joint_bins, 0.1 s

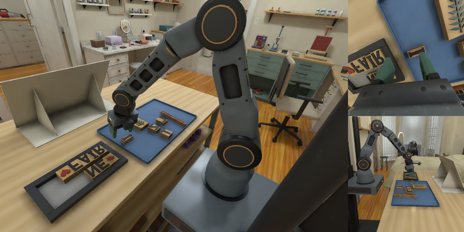R joints -15 16 122 -12 26 -142, 476 90 924, 30 -2 -95, -22 -97 -5, 58. Torso joints 473. Base. Camera 29 413 1351, 45 -71 -55, -81 -58 8

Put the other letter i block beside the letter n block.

132 129 130 128 122 113 156 128 128 128 128
